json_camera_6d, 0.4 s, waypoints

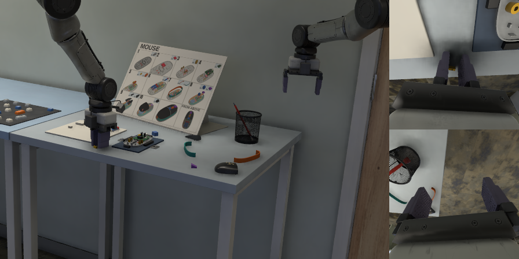R 348 -132 1825, -6 96 27, 100 8 -6, 94. L -294 40 1736, -6 96 27, 76 22 -61, 20. Base. Camera 542, 6 -96 -27
{"right": {"position": [0.348, -0.132, 1.825], "rotation": [0.075, -0.265, 0.961, 0.995, 0.077, -0.057], "gripper": 0.094}, "left": {"position": [-0.294, 0.040, 1.736], "rotation": [0.651, -0.169, 0.740, 0.757, 0.221, -0.615], "gripper": 0.020}, "base": [0.000, 0.000, 0.000]}

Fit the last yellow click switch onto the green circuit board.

{"right": {"position": [0.348, -0.132, 1.825], "rotation": [0.075, -0.265, 0.961, 0.995, 0.077, -0.057], "gripper": 0.094}, "left": {"position": [-0.294, 0.040, 1.737], "rotation": [0.651, -0.169, 0.740, 0.757, 0.222, -0.615], "gripper": 0.000}, "base": [0.000, 0.000, 0.000]}
